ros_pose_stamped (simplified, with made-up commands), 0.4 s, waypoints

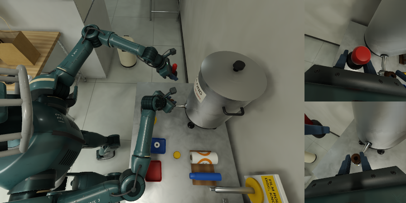R 582 169 186, 60 38 -71, 54 -84 0, 28. L 629 316 210, 67 -6 -74, -8 -100 1, 43. Base. Camera 421 -180 839, 8 48 -87, 99 -14 1
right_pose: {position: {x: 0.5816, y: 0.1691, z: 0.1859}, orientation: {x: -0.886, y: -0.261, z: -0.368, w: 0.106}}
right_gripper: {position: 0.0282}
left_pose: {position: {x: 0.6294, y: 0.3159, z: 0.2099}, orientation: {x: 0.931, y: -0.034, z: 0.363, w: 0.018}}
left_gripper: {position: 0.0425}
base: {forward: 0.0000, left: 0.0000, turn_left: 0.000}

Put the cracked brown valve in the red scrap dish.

right_pose: {position: {x: 0.5766, y: 0.1588, z: 0.2032}, orientation: {x: -0.886, y: -0.261, z: -0.368, w: 0.106}}
right_gripper: {position: 0.0238}
left_pose: {position: {x: 0.6293, y: 0.3158, z: 0.2104}, orientation: {x: 0.931, y: -0.034, z: 0.363, w: 0.018}}
left_gripper: {position: 0.0330}
base: {forward: -0.0003, left: 0.0004, turn_left: 0.000}
